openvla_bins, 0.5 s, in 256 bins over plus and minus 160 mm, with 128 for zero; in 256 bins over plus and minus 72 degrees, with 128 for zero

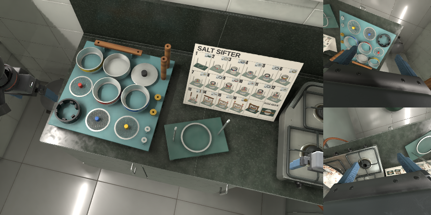R 464 194 767, 0 38 93, -97 -22 9, 110. L -386 -35 770, 12 29 95, -98 -9 15, 110. Camera 1088, 0 -38 -93

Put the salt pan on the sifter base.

128 128 128 128 128 128 255 98 117 139 131 135 122 255
